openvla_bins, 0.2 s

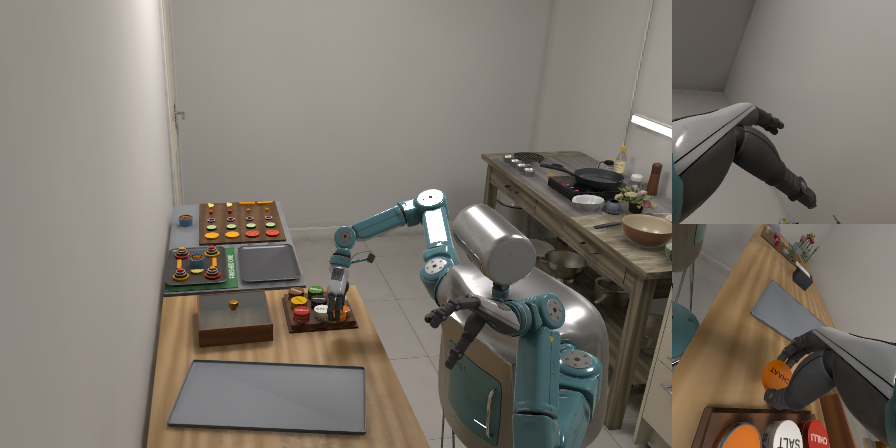R 6 264 1926, -3 93 38, -28 35 -89, 44, tips 15 18 124, 24 77 125, 6 78 125. L 178 196 1088, -77 58 -26, 35 73 59, 96, tips 15 12 123, 21 -106 124, 4 -106 125. Base. Camera 1059, 3 -92 -38

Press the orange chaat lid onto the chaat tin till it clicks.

134 117 156 127 133 129 78 128 128 128 128 128 128 128 128 128 128 128 128 128 128 128 255 128 128 128 128 128 128 128 128 128 128 128 128
